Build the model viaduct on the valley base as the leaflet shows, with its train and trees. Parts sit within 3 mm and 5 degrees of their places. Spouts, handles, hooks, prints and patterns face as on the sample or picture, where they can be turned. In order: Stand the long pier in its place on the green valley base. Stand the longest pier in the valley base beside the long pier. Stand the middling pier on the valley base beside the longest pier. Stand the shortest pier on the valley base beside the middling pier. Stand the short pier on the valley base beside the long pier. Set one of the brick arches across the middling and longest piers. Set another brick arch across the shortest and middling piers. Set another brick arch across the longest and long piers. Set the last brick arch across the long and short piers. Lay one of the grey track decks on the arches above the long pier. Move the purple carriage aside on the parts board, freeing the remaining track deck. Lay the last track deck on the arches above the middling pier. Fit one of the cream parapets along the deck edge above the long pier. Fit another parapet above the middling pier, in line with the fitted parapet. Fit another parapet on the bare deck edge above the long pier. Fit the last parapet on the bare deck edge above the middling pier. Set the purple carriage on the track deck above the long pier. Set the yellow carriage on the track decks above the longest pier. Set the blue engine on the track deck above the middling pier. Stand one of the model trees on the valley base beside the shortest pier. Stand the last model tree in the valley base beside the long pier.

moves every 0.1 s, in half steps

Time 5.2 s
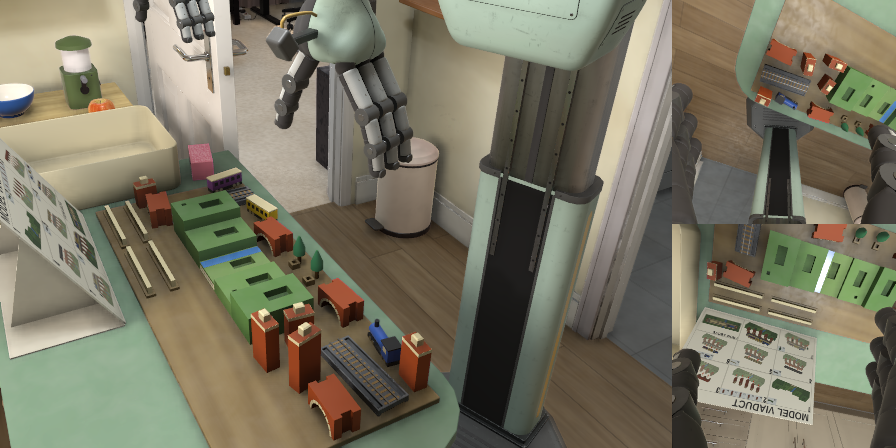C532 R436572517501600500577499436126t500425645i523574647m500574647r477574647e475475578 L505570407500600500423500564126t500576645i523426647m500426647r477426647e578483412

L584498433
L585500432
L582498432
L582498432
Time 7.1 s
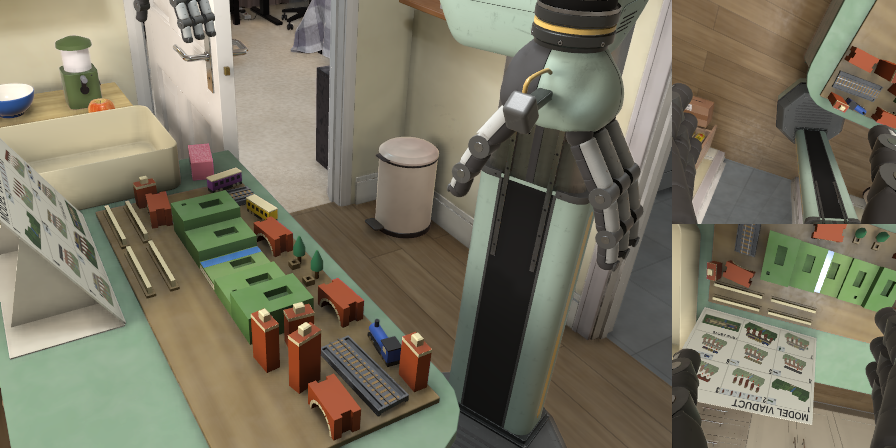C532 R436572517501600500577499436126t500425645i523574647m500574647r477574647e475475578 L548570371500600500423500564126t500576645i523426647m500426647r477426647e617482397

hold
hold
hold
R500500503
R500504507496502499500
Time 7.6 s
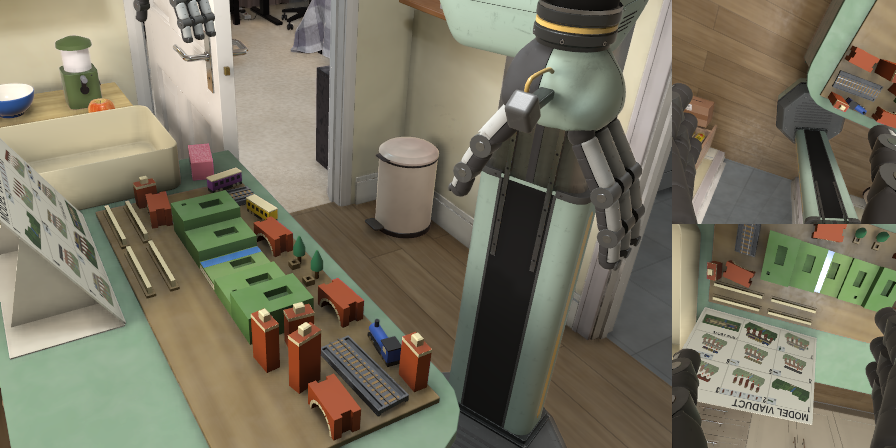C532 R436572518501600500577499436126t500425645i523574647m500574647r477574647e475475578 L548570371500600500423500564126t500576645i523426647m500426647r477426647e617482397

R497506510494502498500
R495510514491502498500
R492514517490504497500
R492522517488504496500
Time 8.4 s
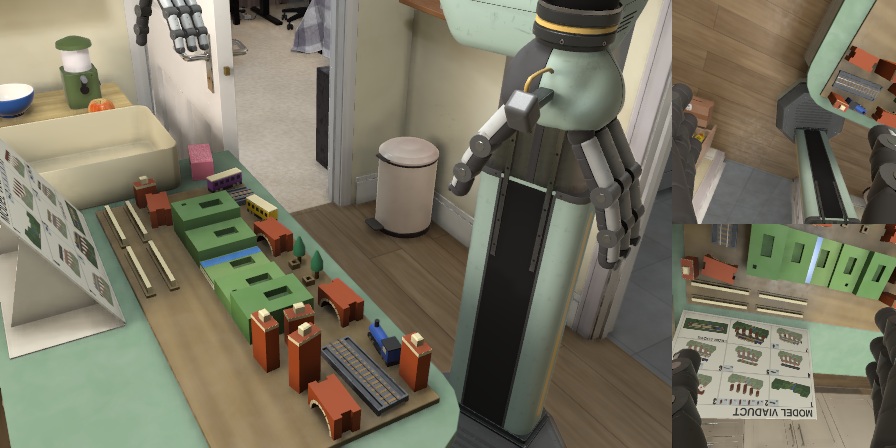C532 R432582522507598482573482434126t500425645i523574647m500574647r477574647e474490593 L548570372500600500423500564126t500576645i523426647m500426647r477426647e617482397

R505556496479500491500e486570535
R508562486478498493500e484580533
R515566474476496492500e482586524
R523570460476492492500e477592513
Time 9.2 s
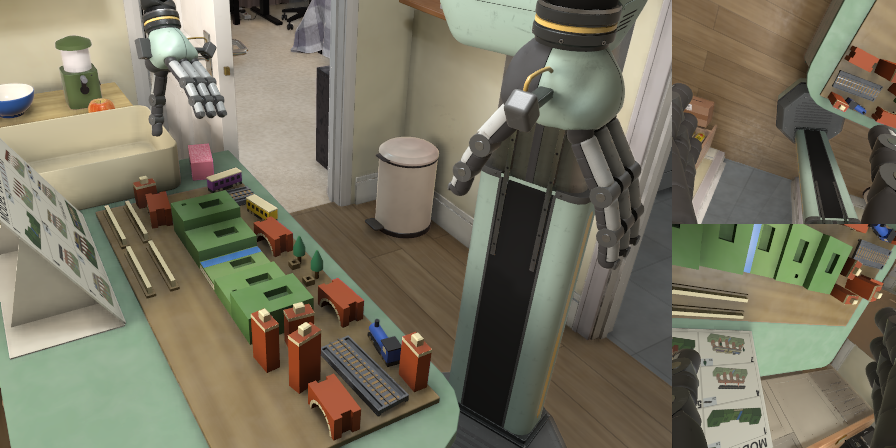C532 R441611504524584452575453454126t500425645i523574647m500574647r477574647e465526599 L548570372500600500423500564126t500576645i523426647m500426647r477426647e617482397

R559554397480476497500e462584451
R565546391480472500500e462570438
R571540388482470504500e462560425
R575532389485468506500e463546416
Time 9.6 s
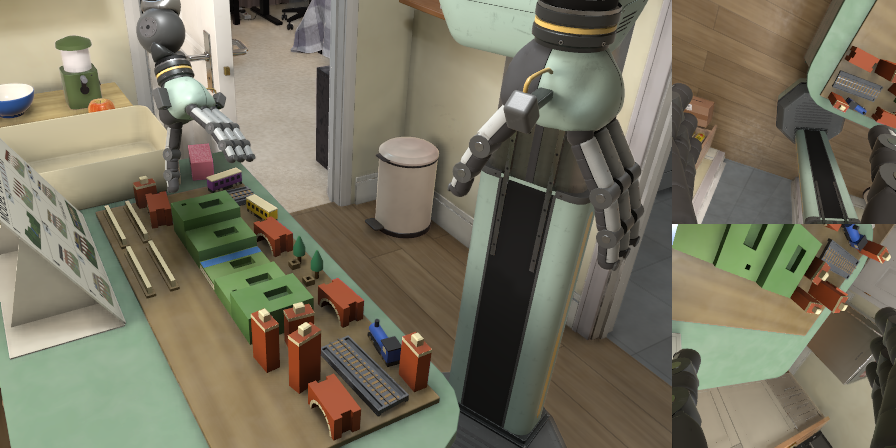C532 R455622480535577446582447478126t500425645i523574647m500574647r477574647e457541586 L548570371500600500423500564126t500576645i523426647m500426647r477426647e617482397

R580528392487466507500e465536408
R574520400489466511500e467522402
R571516411491466516500e471510400
R562512422491466518500e477500405
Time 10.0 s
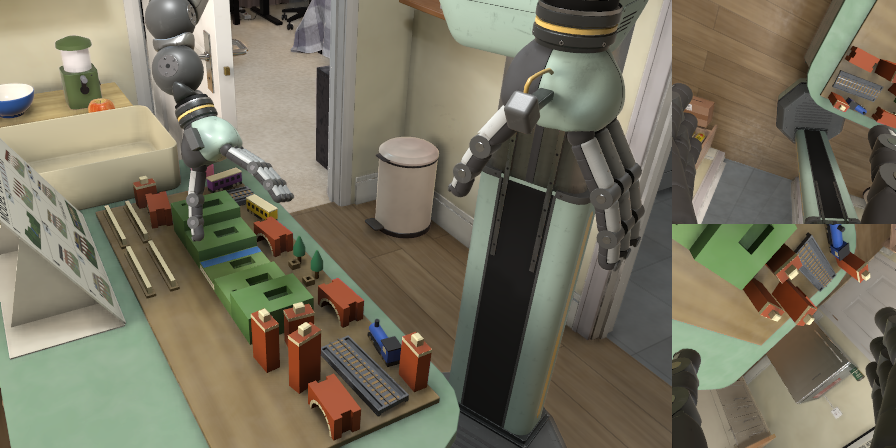C532 R471627458543576450588453504126t500425645i523574647m500574647r477574647e450546566 L548570371500600500423500564126t500576645i523426647m500426647r477426647e617482397

R559510432493466520500e480484401
R549508442496468522500e484474402
R536506450496470525500e491470410
R527508458496470525500e496468416
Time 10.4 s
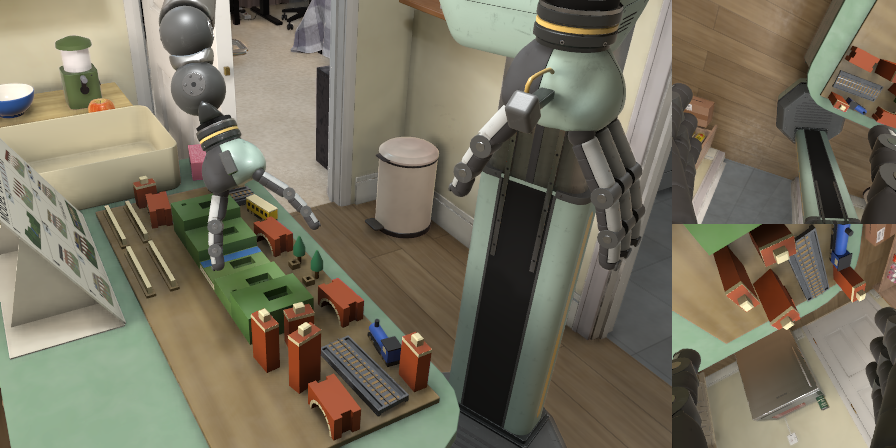C532 R481630445542581458590468529126t500425645i523574647m500574647r477574647e447542546 L548570371500600500423500564126t500576645i523426647m500426647r477426647e617482397

R518506466499472524500e501458423
R511504473499476524500e503456430
R501500478499478524500e505460438
R495500484500480523500e507460445
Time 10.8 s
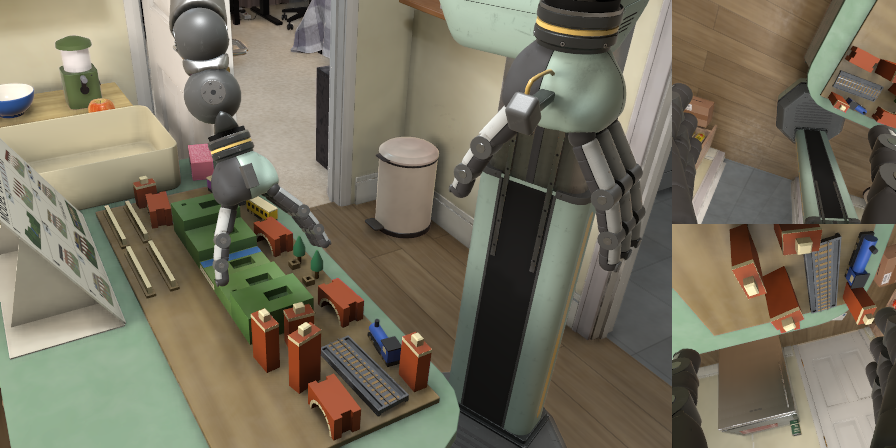C532 R483631439534587464587485546126t500425645i523574647m500574647r477574647e447533531 L548570371500600500423500564126t500576645i523426647m500426647r477426647e617482397

R493498487500484520500e508460453
R492498491499486517500e510468460
R490496493499488514500e510474467
R491496496500492513500e507484478
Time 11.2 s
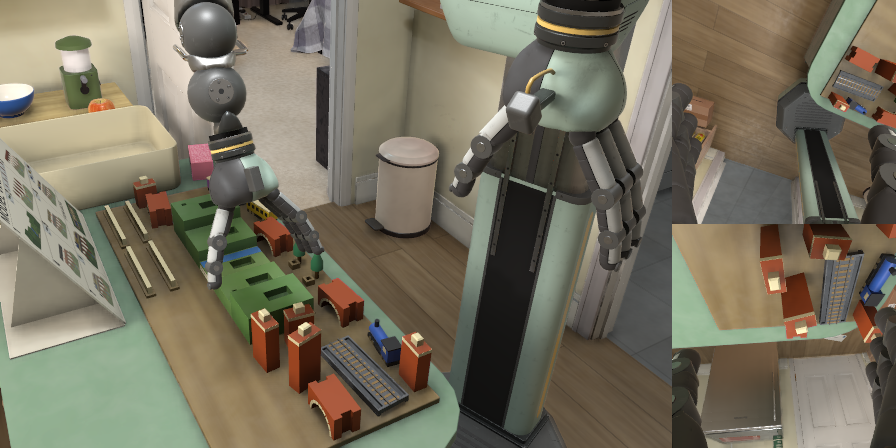C532 R480631436526591467583496556126t500425645i523574647m500574647r477574647e449525524 L548570371500600500423500564126t500576645i523426647m500426647r477426647e617482397

R492496497501496508500e505488484
R497498500500498503500e503494490
R500498500
hold
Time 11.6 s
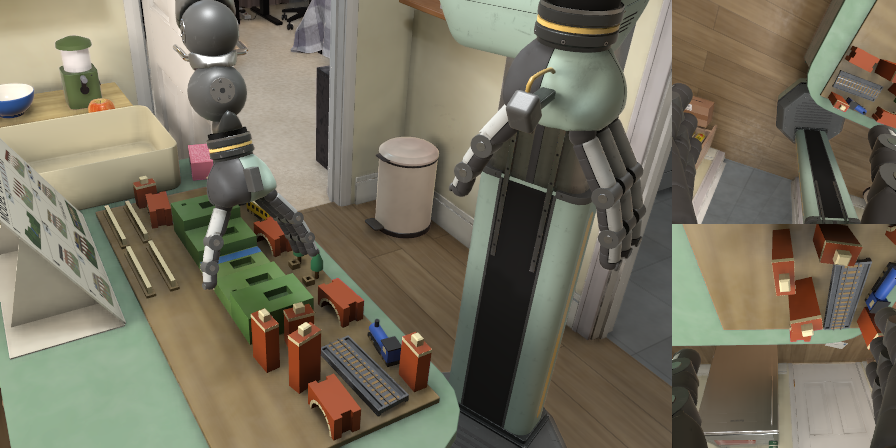C532 R479631435523592468582499558126t500425645i523574647m500574647r477574647e449523522 L548570371500600500423500564126t500576645i523426647m500426647r477426647e617482397

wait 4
R502496504
hold
hold
hold
R503500502t500503500i500496500m500496500r500496500
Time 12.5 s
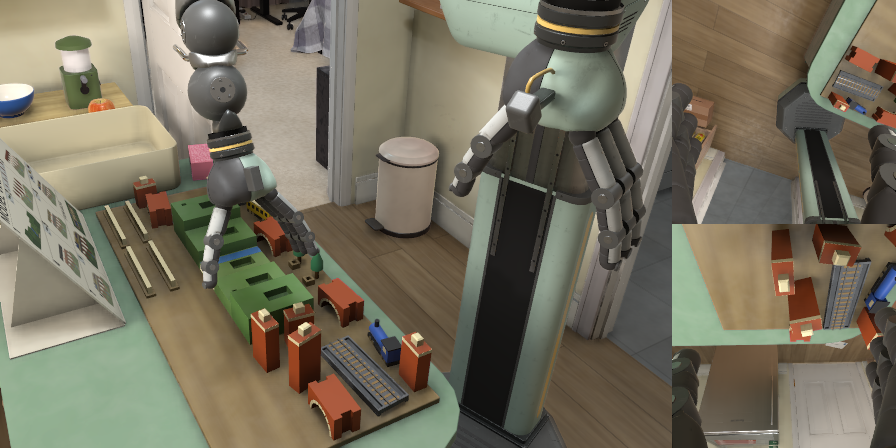C532 R479631436523592468582499558126t500425645i523574647m500574647r477574647e449523522 L548570371500600500423500564126t500576645i523426647m500426647r477426647e617482397

R503506502499500502500t500507500i500493500m500493500r500493500
R503524502t500510500i500490500m500490500r500490500
R503542502t500510500i500490500m500490500r500490500
R500548503t500509500i500490500m500490500r500490500
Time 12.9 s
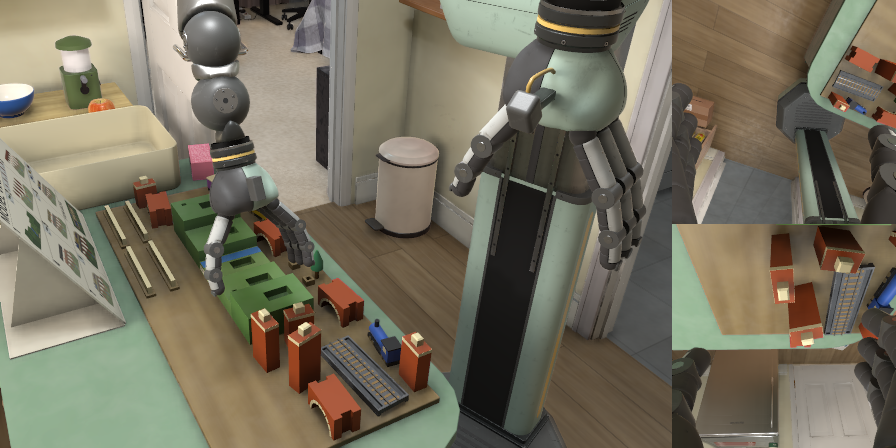C532 R479636436523592468582500558111t500434646i523563647m500563647r477563647e449526521 L548570371500600500423500564126t500576645i523426647m500426647r477426647e617482397

R500542503t500507499i500490499m500490499r500490499
R502530501t500506499i500489499m500489499r500489499
R502516501t500506500i500489500m500489500r500489500
R502506501t500507500i500489500m500489500r500489500
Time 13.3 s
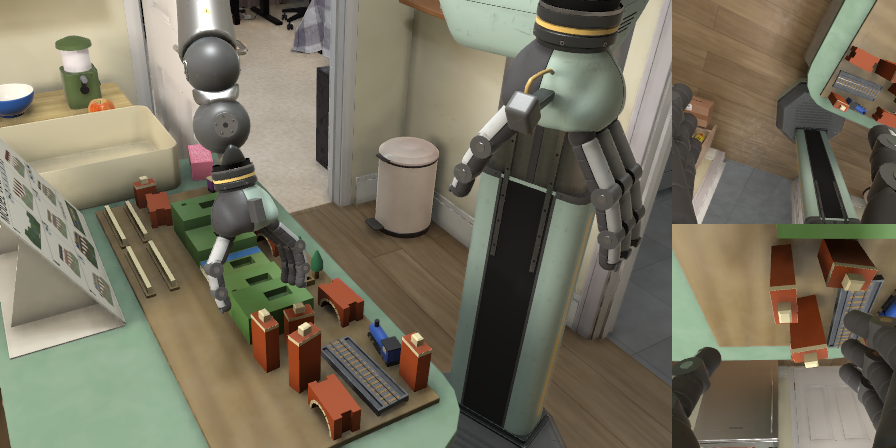C532 R479643436523592468582500558090t500442645i523550646m500550646r477550646e450531519 L548570371500600500423500564126t500576645i523426647m500426647r477426647e617482397

R500502503502500501500t500508499i500489500m500489500r500489500
R500498503t500509500i500489500m500489500r500489500
Rt500510500i500489500m500489500r500489500
Rt500510500i500488500m500488500r500488500
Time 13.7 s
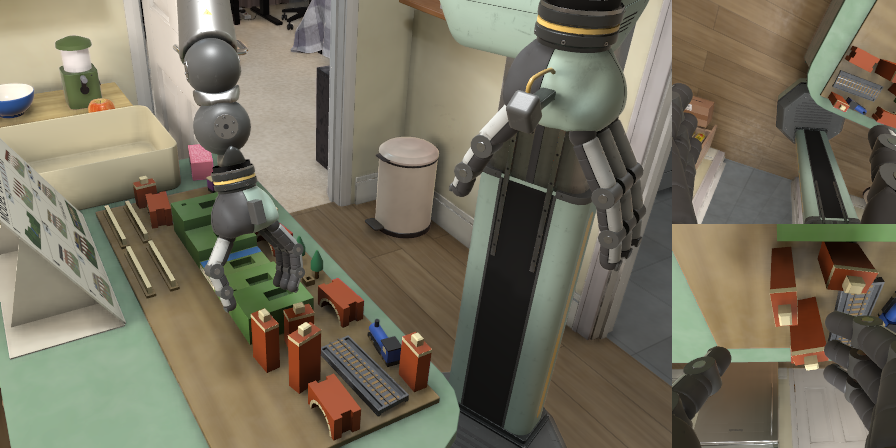C532 R479643436522592468582500558069t500451645i523537646m500537646r477537646e450531519 L548570371500600500423500564126t500576645i523426647m500426647r477426647e617482397

Rt500510500i500488500m500488500r500488500
Rt500510500i500495500m500495500r500495500
Rt500510500i500495500m500495500r500495500
Rt500511500m500498500r500498500
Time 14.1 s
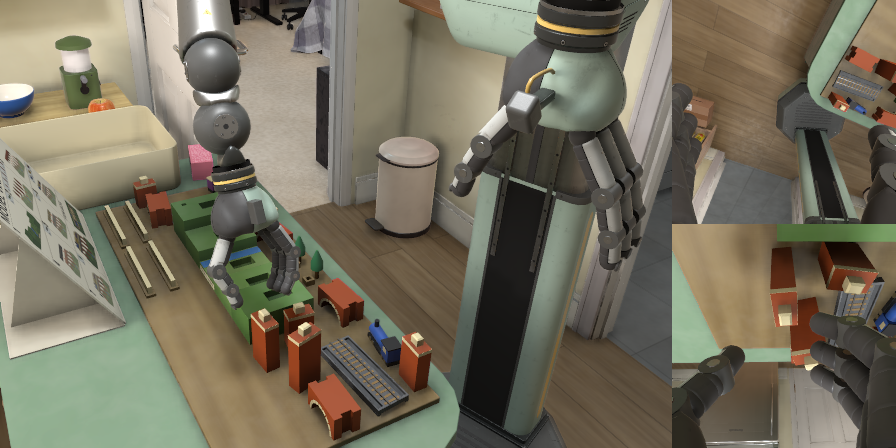C532 R479643436522592468582500558048t500462645i523528647m500528647r477528647e450531519 L548570371500600500423500564126t500576645i523426647m500426647r477426647e617482397

Ri500499500m500499500r500499500
Rt500508498i500495499m500495499r500495499
Rt500501500i500499500m500499500r500499500
R502500501t500503500
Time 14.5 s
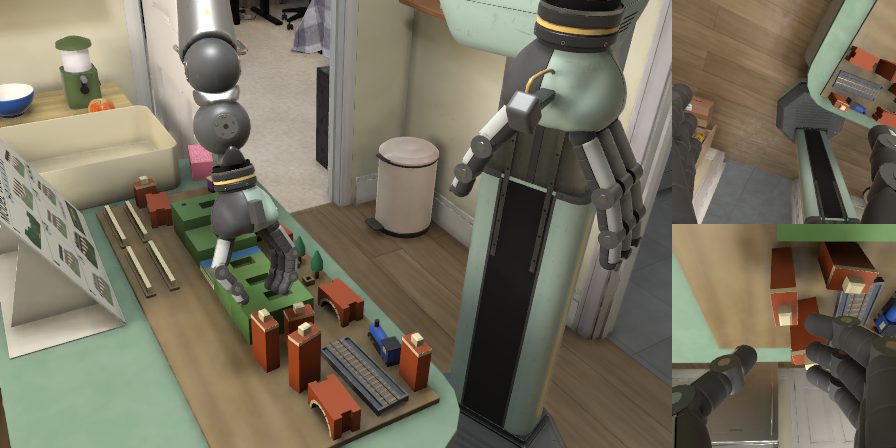C532 R479643436522592468582500558036t500470644i523524646m500524646r477524646e450531519 L548570371500600500423500564126t500576645i523426647m500426647r477426647e617482397

R503504502500498500500t500506499i500498500m500498500r500498500
R505510504500496500500t500515496i500494498m500493498r500493498
R505522504t500501500i500502500m500501500r500501500
R503534502
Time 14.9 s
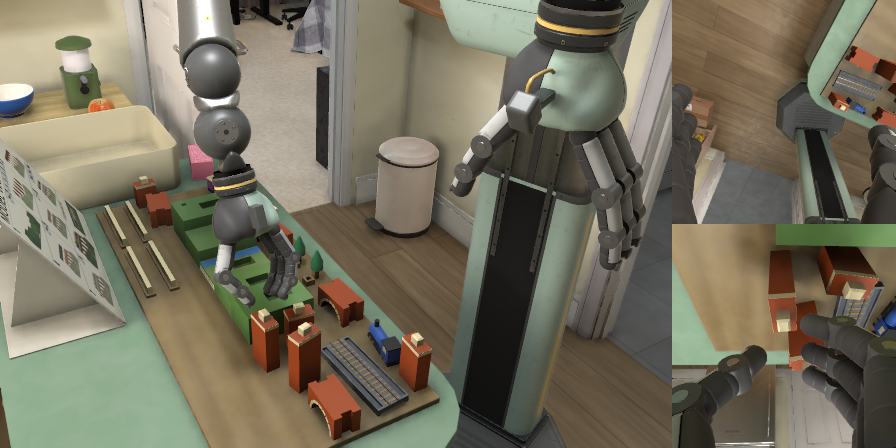C532 R479646436523592469581500559025t500478643i523521645m500521645r477521645e450533518 L548570371500600500423500564126t500576645i523426647m500426647r477426647e617482397

R500542503
R500546503t500497501i500502501
R502540501
R502530501
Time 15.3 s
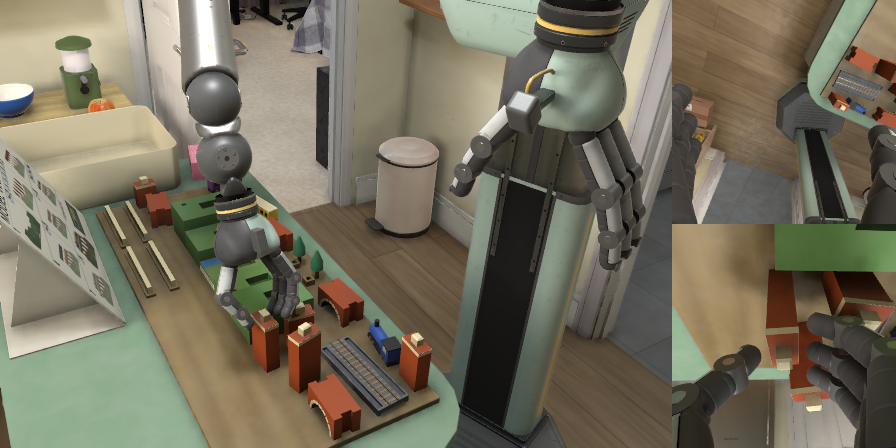C532 R479656436523592469580500559034t500473645i523526647m500525646r477525646e451539516 L548570371500600500423500564126t500576645i523426647m500426647r477426647e617482397

R502520501
R502512501
hold
hold
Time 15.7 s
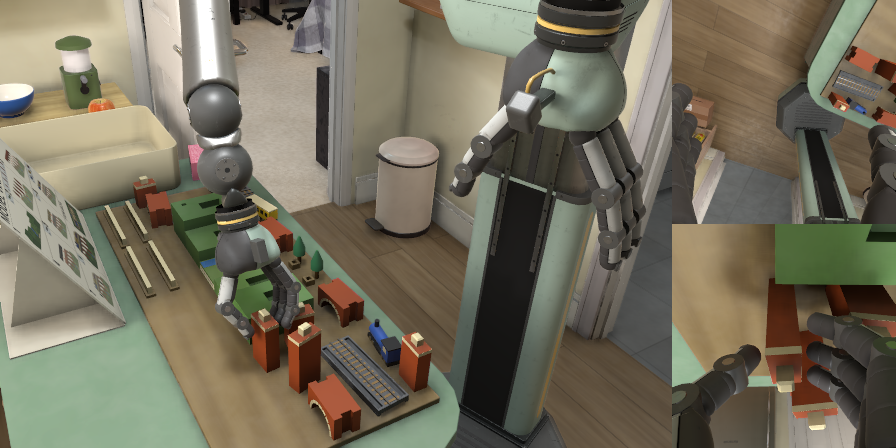C532 R479659436523592469580500559034t500473645i523526647m500525646r477525646e452541515 L548570371500600500423500564126t500576645i523426647m500426647r477426647e617482397

Ri500499499
Rt500503500i500496499m500497500r500497500
Rt500504500i500495500m500496500r500496500
Rt500504500
Rt500504500i500496500m500496500r500496500
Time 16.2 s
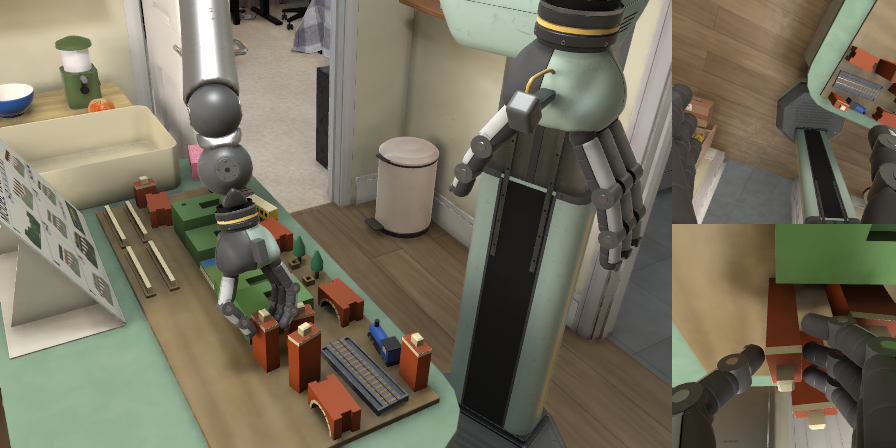C532 R479659436523592469581500559027t500476645i523521647m500521646r477521646e452541515 L548570371500600500423500564126t500576645i523426647m500426647r477426647e617482397

Rt500504500i500495500m500496500r500496500
Rt500504500i500495500m500496500r500496500
Rt500504500i500495500m500496500r500496500
Rt500499500i500495500m500496500r500496500
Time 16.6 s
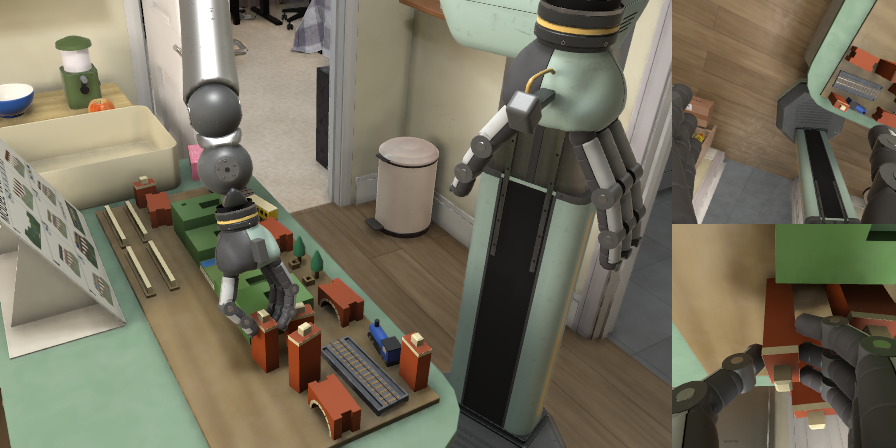C532 R479659436523592469581500559021t500479645i523517647m500518646r477518646e452541515 L548570371500600500423500564126t500576645i523426647m500426647r477426647e617482397

Rt500499500i500501500m500499500r500501500
Rt500509497i500496499m500497499r500497499
Rt500519493i500492497m500494498r500493498
Rt500524489i500488495m500490496r500488496
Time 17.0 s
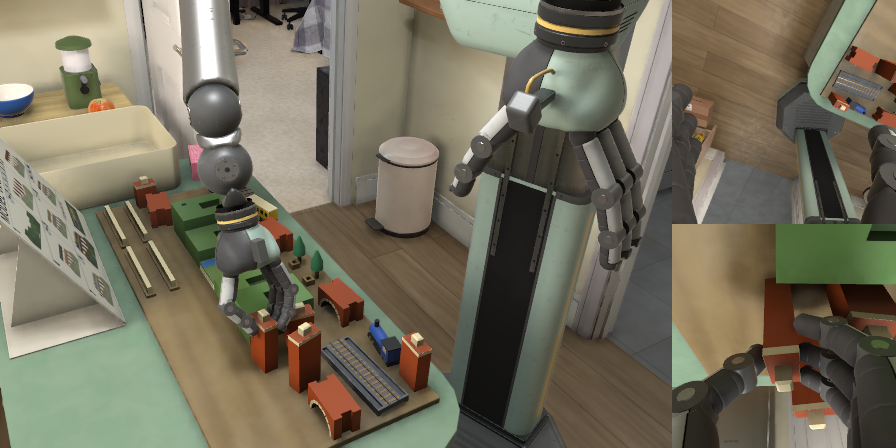C532 R479659436523592469581500559018t500481644i523516647m500517646r477517646e452541515 L548570371500600500423500564126t500576645i523426647m500426647r477426647e617482397

Rt500522490i500488495m500489496
Ri500487495m500488496r500487496
Rt500521491r500487495
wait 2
R502494501
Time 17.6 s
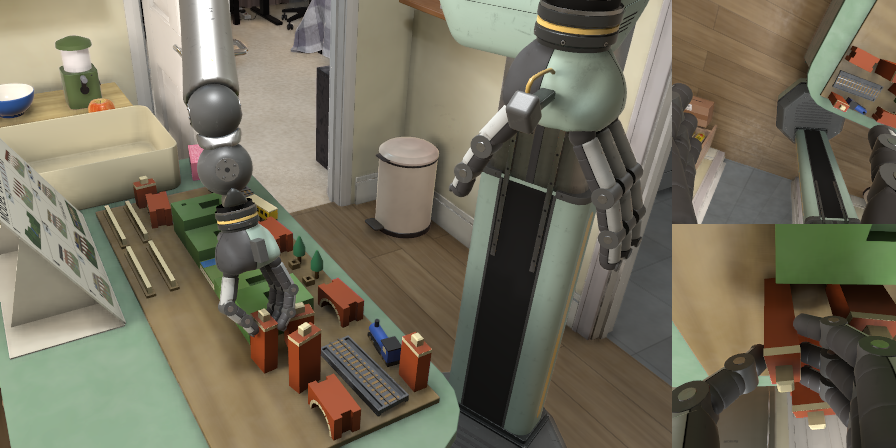C532 R479659436523592469581500559017t500482644i523516647m500516646r477517646e452541515 L548570371500600500423500564126t500576645i523426647m500426647r477426647e617482397

R502486501
R500470503
R501454506
R500440513500504500500
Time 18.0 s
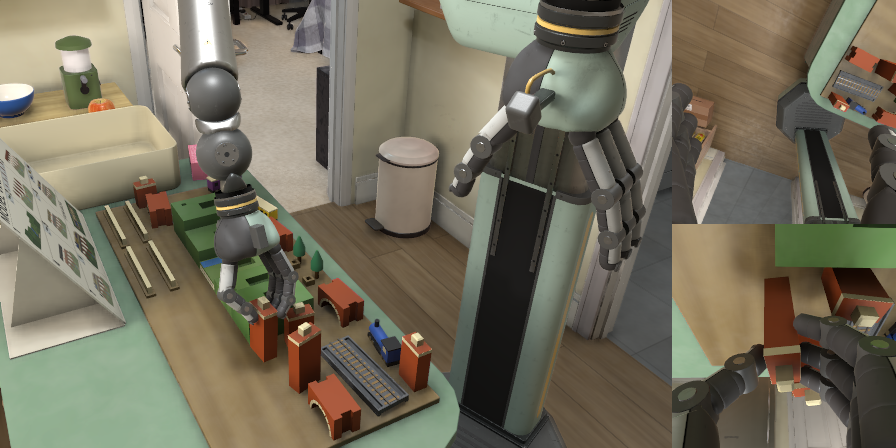C532 R479652436523592469581500559017t500482644i523516647m500516646r477517646e451538517 L548570371500600500423500564126t500576645i523426647m500426647r477426647e617482397

R499432522500510500500
R499440527500518500500
R498458529498528499500
R497478530500534497500e490492536
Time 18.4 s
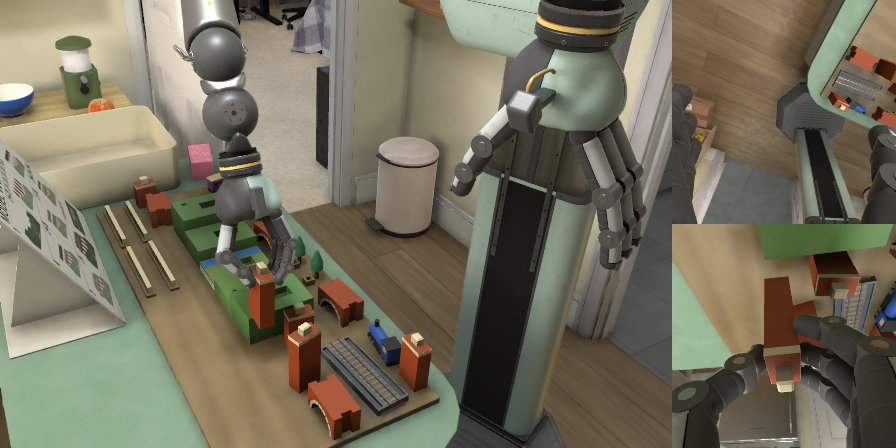C532 R479641442518592465589500545017t500482644i523516647m500516646r477517646e448532527 L548570371500600500423500564126t500576645i523426647m500426647r477426647e617482397

R498490532501536498500
R498496532500538500500
R499500534500538500500
R498498532501538498500
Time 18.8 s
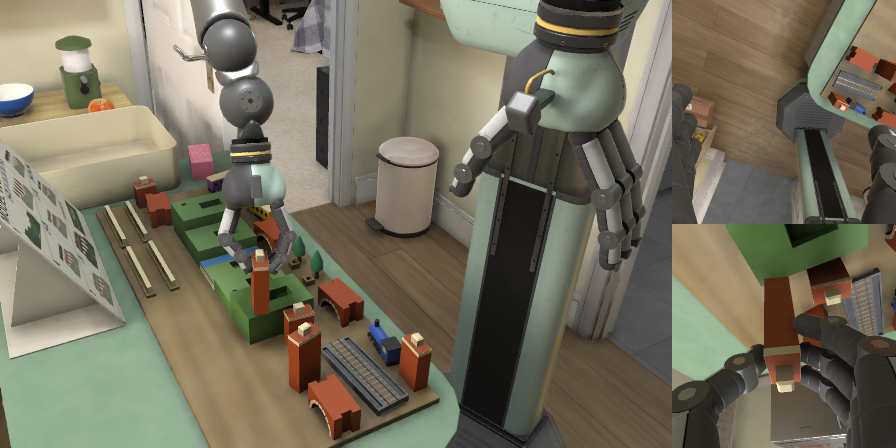C532 R478640449508592462598499518017t500482644i523516647m500516646r477517646e447532534 L548570371500600500423500564126t500576645i523426647m500426647r477426647e617482397

R498498532501538498500
R497498533500538500500
R497498533500538500500e496500515
R498500532498538499500
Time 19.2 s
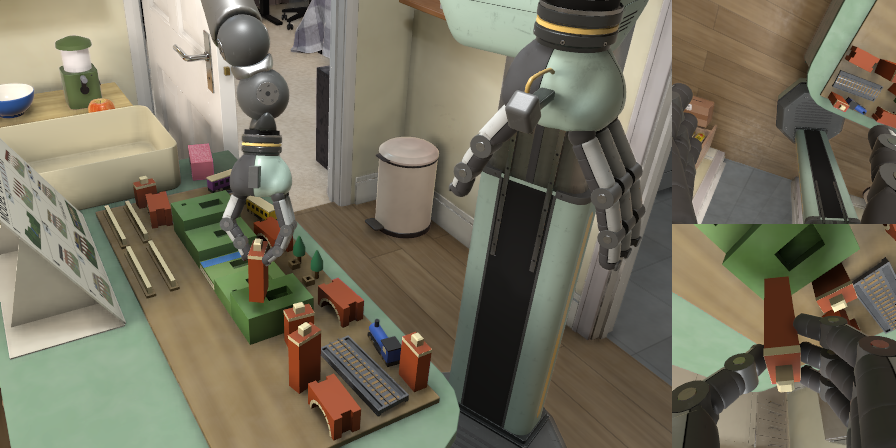C532 R476640455497592461599498489017t500482644i523516647m500516646r477517646e446533539 L548570371500600500423500564126t500576645i523426647m500426647r477426647e617482397

R498500532498538499500
R500498533500538500500
R498498532501538498500
R498500532501538498500
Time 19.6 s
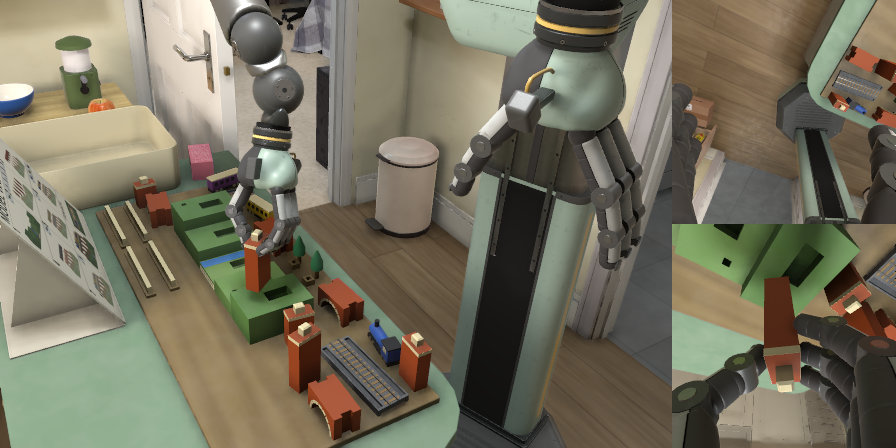C532 R475640462487592463592497461017t500482644i523516647m500516646r477517646e446534542 L548570371500600500423500564126t500576645i523426647m500426647r477426647e617482397

R498500532500538500500
R500500530500538500500e499504489
R500500530498538499500e500500487
R498500532498538499500e502498484
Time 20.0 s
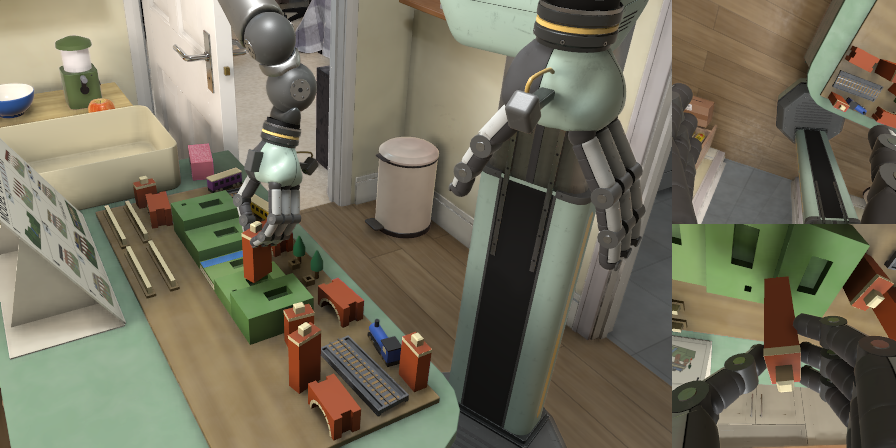C532 R475641469478592468577496436017t500482644i523516647m500516646r477517646e446535541 L548570371500600500423500564126t500576645i523426647m500426647r477426647e617482397

R498500532500538500500e501504478
R498500529500536500500e501506478
R499500527500534500500e501504476
R499502527500528500500
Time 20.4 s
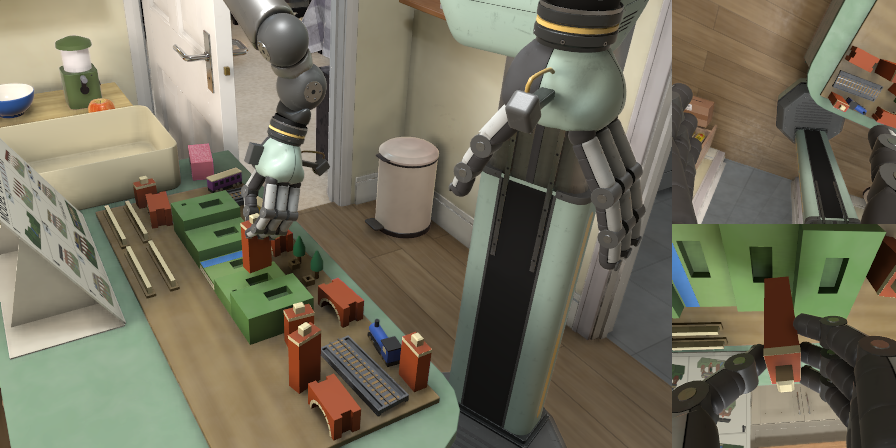C532 R474641475470592474558496419017t500482644i523516647m500516646r477517646e446536537 L548570371500600500423500564126t500576645i523426647m500426647r477426647e617482397

R497506530500522500500
R498516526500516500500
R500530513
R500532503
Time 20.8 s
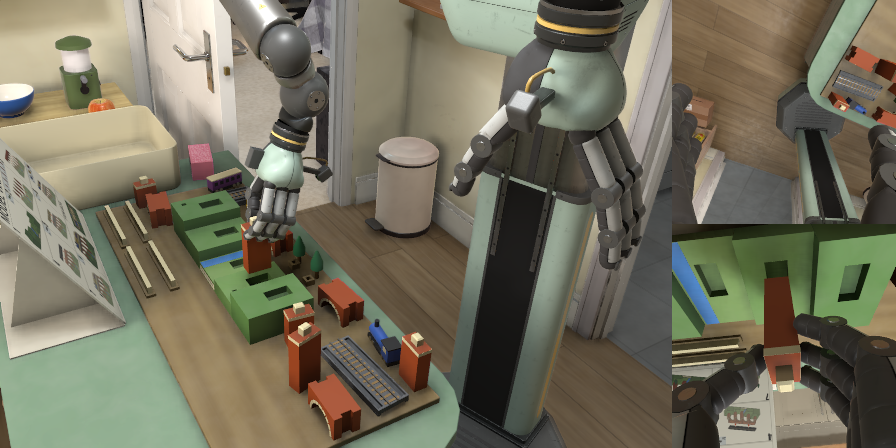C532 R473646479468592477550496414017t500482644i523516647m500516646r477517646e447539537 L548570371500600500423500564126t500576645i523426647m500426647r477426647e617482397

R502522501
R503508500
Rt500520492m500488495
hold
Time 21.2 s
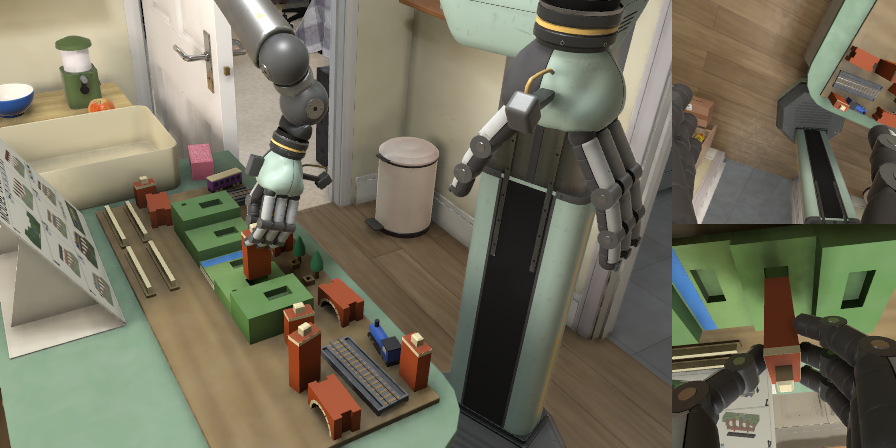C532 R473648479468592477551496414017t500481644i523516646m500516646r477517646e447541537 L548570371500600500423500564126t500576645i523426647m500426647r477426647e617482397

hold
R502500501
R503506502
R506510502502500501500
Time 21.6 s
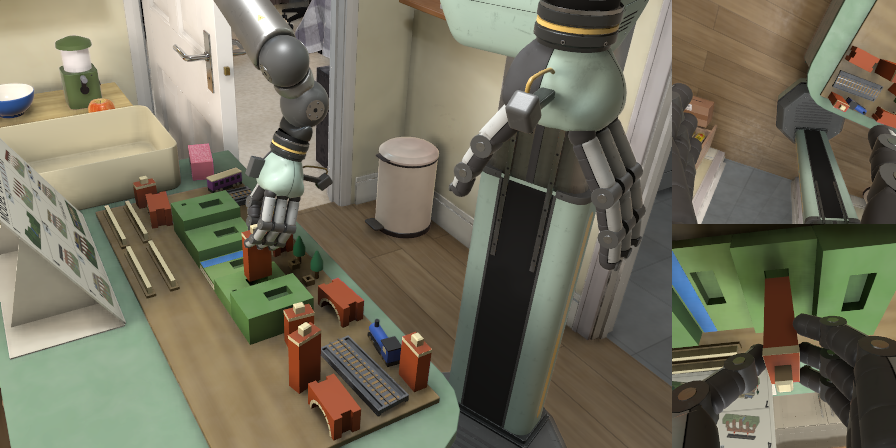C532 R474649479468592477551496414017t500481644i523516646m500516646r477516646e447541537 L548570371500600500423500564126t500576645i523426647m500426647r477426647e617482397

R504510501
R503506500502500501500
R502506501
R502506501
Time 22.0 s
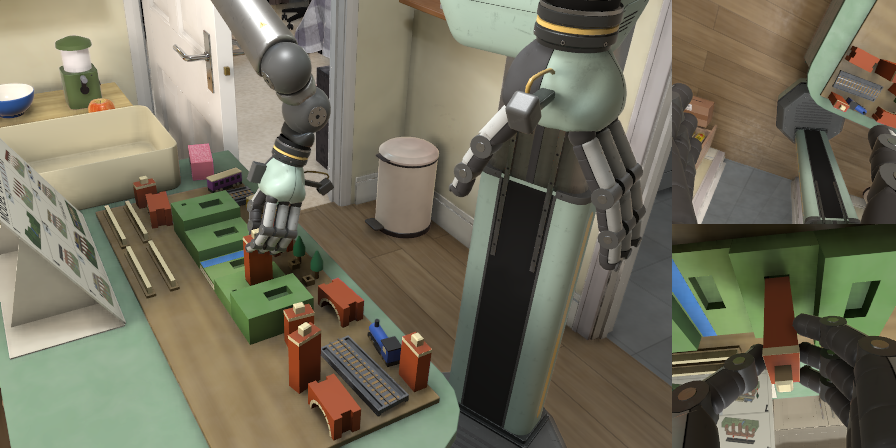C532 R474651479468592478551498414017t500481644i523516646m500516646r477516646e447543535 L548570371500600500423500564126t500576645i523426647m500426647r477426647e617482397

hold
R502500501
hold
hold
R502510501t500524490i500486495m500487495r500486495
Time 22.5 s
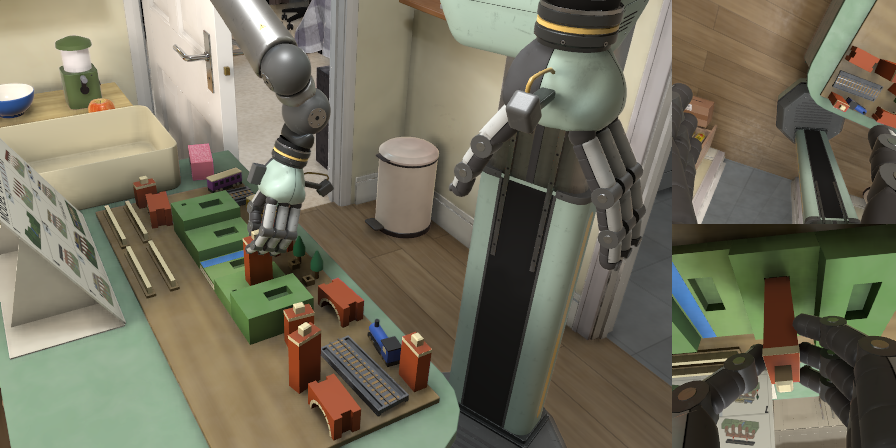C532 R474652479468592478551498414017t500481644i523516646m500516646r477516646e447543535 L548570371500600500423500564126t500576645i523426647m500426647r477426647e617482397

R502520501t500524489m500486494r500486494e504506488
R502524501e504508488
R502522501t500524489i500485494e505512494
R500516503500502500500e504514498
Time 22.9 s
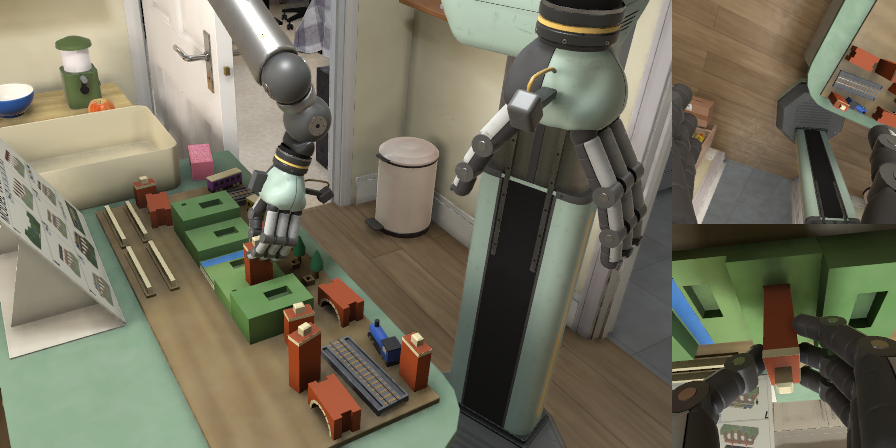C532 R474655479467592478551498414017t500481644i523515646m500516646r477516646e448544534 L548570371500600500423500564126t500576645i523426647m500426647r477426647e617482397

R500514503t500525488i500486495m500487496r500487496e502510497
hold
hold
R500508503
